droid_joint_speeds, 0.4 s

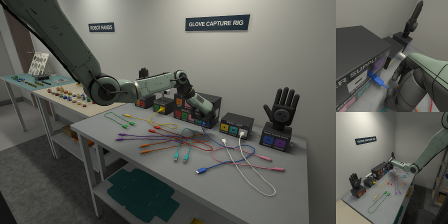R joints 16 21 73 -26 -67 70, 685 -235 68, 22 9 -97, 24 -97 -4, 10, tips 22 36 129, 23 77 131, 8 53 90, -14 48 80. Torso joints 734. Base. Camera -70 -559 467, 74 53 -40, 59 -81 1

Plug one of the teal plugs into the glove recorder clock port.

[0.32, -0.23, 0.45, 0.84, 0.13, -1.47, 0.91, 0.000, 0.000, 0.000, 0.000, 0.000, 0.000, 0.000, 0.000, 0.000, 0.000, 0.000, 0.000, 0.000, 0.000, 0.000, 0.000]
